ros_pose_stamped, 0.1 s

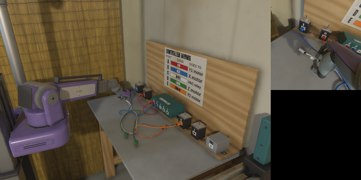R 559 452 35, -2 34 -94, 100 6 0, 0, tips 18 36 104, 19 58 104, 7 33 73, -8 29 67, -17 31 59. Base. Camera 211 -924 716, 28 88 -39, 95 -32 -4
pose: {position: {x: 0.5591, y: 0.4521, z: 0.0352}, orientation: {x: -0.677, y: -0.715, z: -0.120, w: 0.127}}
gripper: {position: 0.0000}
thumb: {thumb_x: 0.0182, thumb_y: 0.0360, thumb_z: 0.1042}
index: {index_x: 0.0193, index_y: 0.0582, index_z: 0.1043}
middle: {middle_x: 0.0066, middle_y: 0.0326, middle_z: 0.0730}
ring: {ring_x: -0.0078, ring_y: 0.0289, ring_z: 0.0666}
little: {little_x: -0.0171, little_y: 0.0307, little_z: 0.0589}
base: {forward: 0.0000, left: 0.0000, turn_left: 0.000}

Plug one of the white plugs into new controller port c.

pose: {position: {x: 0.5590, y: 0.4531, z: 0.0347}, orientation: {x: -0.677, y: -0.715, z: -0.120, w: 0.126}}
thumb: {thumb_x: 0.0181, thumb_y: 0.0381, thumb_z: 0.1023}
index: {index_x: 0.0200, index_y: 0.0536, index_z: 0.1018}
middle: {middle_x: 0.0066, middle_y: 0.0327, middle_z: 0.0731}
ring: {ring_x: -0.0080, ring_y: 0.0291, ring_z: 0.0653}
little: {little_x: -0.0164, little_y: 0.0306, little_z: 0.0592}
base: {forward: 0.0064, left: -0.0528, turn_left: 0.000}
